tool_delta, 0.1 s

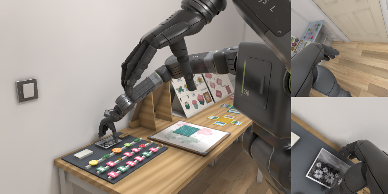R -185 561 1266, 0 100 0, -79 0 61, 94, tips 15 -7 124, 21 102 125, 4 102 125, -13 102 121, -28 101 104. L 28 114 489, 0 100 0, 99 0 13, 96, tips 15 12 123, 21 -106 124, 4 -106 125, -13 -107 122, -28 -104 102. Base. Camera 609, 0 27 96, 100 0 0

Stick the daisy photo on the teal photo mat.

R501500500500500500499t500500500i500500500m500500500 L500500500500500500500 B500500500
